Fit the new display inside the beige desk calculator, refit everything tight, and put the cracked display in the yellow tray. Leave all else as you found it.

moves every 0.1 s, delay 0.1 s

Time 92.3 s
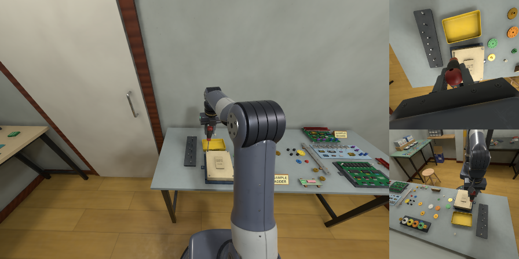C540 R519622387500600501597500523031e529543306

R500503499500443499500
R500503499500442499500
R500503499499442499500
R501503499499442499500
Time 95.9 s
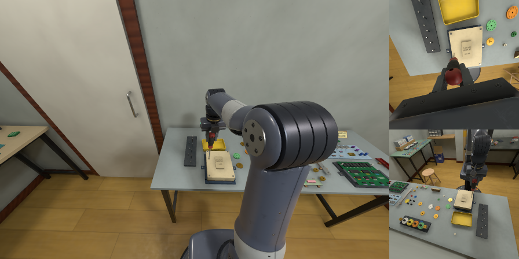C540 R518616366500600500600500502031e531534287

R500500484500554501500
R500501484500553500500
R501500484500553500500
R501500484500553501500
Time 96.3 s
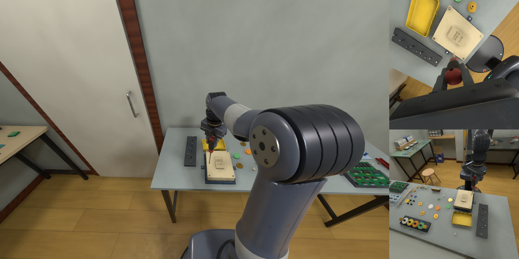C540 R518616359500600500570500429031e531532281

R500501484501553501500
R500501485500553500500
R501500485500553500500
R501500485500553500500
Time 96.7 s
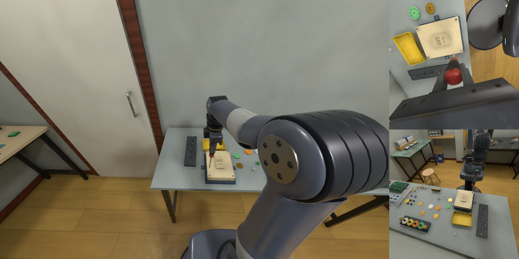C540 R518617353500600500496500400031e532531275

R500501484500553501500
R500501485500551501500
R500500486500548500500
R500500490500536500500
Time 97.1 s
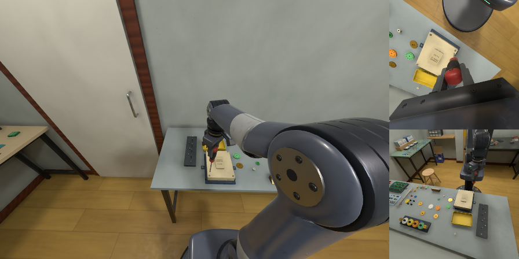C540 R518618346500600500426500432031e533530269

R501500493500522500500
R501500497500511500500
hold
hold
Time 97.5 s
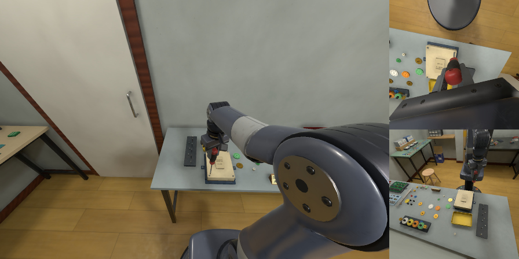C540 R518618344500600500410500457031e533529267

hold
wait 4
R499506502
R498512503
R498511502
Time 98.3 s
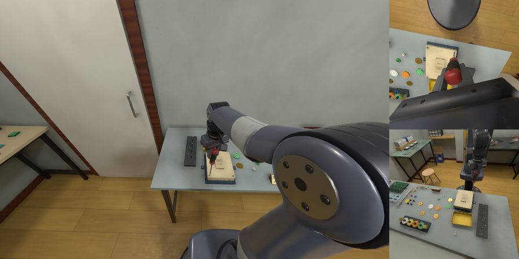C540 R518619344500600500410500457031e533529267

R500507500500499500500
R501506500500495500500
R501505500501487500500
R501504500500468500500
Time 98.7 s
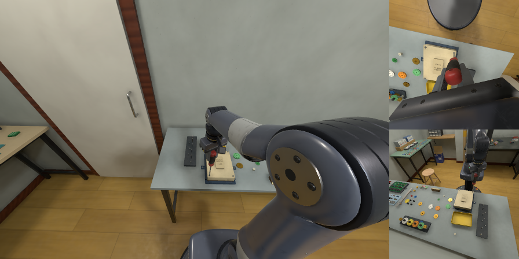C540 R517623345500600500411500454031e533530270

R501504500500451500500
R501504500500444500500
R501504500500443500500
R501504500500442500500
